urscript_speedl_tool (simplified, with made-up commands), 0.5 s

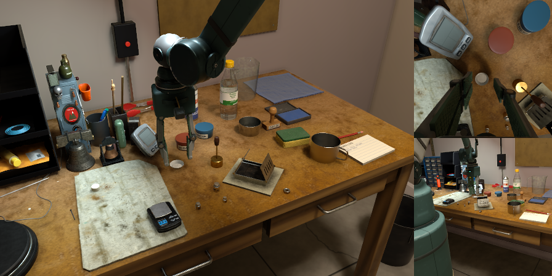R -96 593 895, 0 100 0, 97 0 23, 58. Camera 1426, -1 52 85, 100 1 0

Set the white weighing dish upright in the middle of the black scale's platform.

speedl(in_tool([0.002, -0.004, 0.048, 0.00, 0.00, 0.00]), a=5)
rq_move(164)
